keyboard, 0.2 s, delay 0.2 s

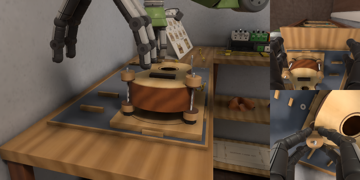R 55 157 723, 0 100 0, 21 0 -98, 10, tips 19 -13 147, 18 13 146, -18 13 146, -18 -13 146. L -48 73 361, 0 100 0, -95 0 30, 126, tips 18 71 147, 18 -71 147, -18 -71 147, -18 71 147. Base. Camera 293, 0 34 94, 100 0 0

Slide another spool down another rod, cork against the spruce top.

R> d2 r20 w4 z24 thumb -1 -8 0 index 0 8 0 middle 0 8 0 ring 0 -7 0 L> x1
